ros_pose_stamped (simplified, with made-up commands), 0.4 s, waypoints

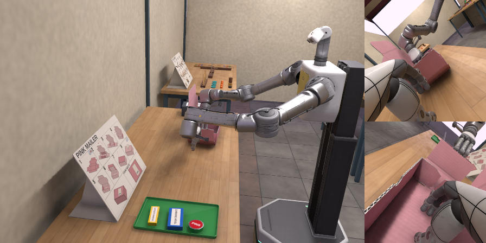R 640 -2 18, 0 0 -100, 8 100 0, 43, tips 14 21 134, 25 81 135, 6 80 135, -11 81 132. L 667 288 75, 5 -38 -92, 10 92 -38, 45, tips 14 -20 134, 25 -81 135, 6 -82 135, -12 -82 131. Base. Camera 524 1815 784, 13 -93 -36, -99 -15 3
right_pose: {position: {x: 0.6400, y: -0.0020, z: 0.0185}, orientation: {x: 0.040, y: 0.999, z: -0.001, w: 0.000}}
right_gripper: {position: 0.0426}
right_thumb: {thumb_x: 0.0138, thumb_y: 0.0215, thumb_z: 0.1339}
right_index: {index_x: 0.0250, index_y: 0.0806, index_z: 0.1352}
right_middle: {middle_x: 0.0062, middle_y: 0.0801, middle_z: 0.1351}
right_ring: {ring_x: -0.0111, ring_y: 0.0811, ring_z: 0.1316}
left_pose: {position: {x: 0.6675, y: 0.2879, z: 0.0751}, orientation: {x: 0.044, y: 0.980, z: -0.193, w: 0.034}}
left_gripper: {position: 0.0451}
left_thumb: {thumb_x: 0.0136, thumb_y: -0.0200, thumb_z: 0.1340}
left_index: {index_x: 0.0250, index_y: -0.0811, index_z: 0.1353}
left_middle: {middle_x: 0.0064, middle_y: -0.0815, middle_z: 0.1351}
left_ring: {ring_x: -0.0118, ring_y: -0.0822, ring_z: 0.1314}
base: {forward: 0.0000, left: 0.0000, turn_left: 0.000}

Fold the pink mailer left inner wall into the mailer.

right_pose: {position: {x: 0.6391, y: -0.0037, z: 0.0081}, orientation: {x: 0.041, y: 0.999, z: -0.010, w: -0.001}}
right_gripper: {position: 0.0448}
right_thumb: {thumb_x: 0.0138, thumb_y: 0.0214, thumb_z: 0.1350}
right_index: {index_x: 0.0256, index_y: 0.0858, index_z: 0.1355}
right_middle: {middle_x: 0.0073, middle_y: 0.0799, middle_z: 0.1362}
left_pose: {position: {x: 0.6671, y: 0.2702, z: 0.0755}, orientation: {x: 0.043, y: 0.975, z: -0.216, w: 0.033}}
left_gripper: {position: 0.0452}
left_thumb: {thumb_x: 0.0133, thumb_y: -0.0198, thumb_z: 0.1340}
left_index: {index_x: 0.0248, index_y: -0.0809, index_z: 0.1353}
left_middle: {middle_x: 0.0059, middle_y: -0.0809, middle_z: 0.1356}
left_ring: {ring_x: -0.0118, ring_y: -0.0818, ring_z: 0.1314}
base: {forward: 0.0000, left: 0.0001, turn_left: 0.000}
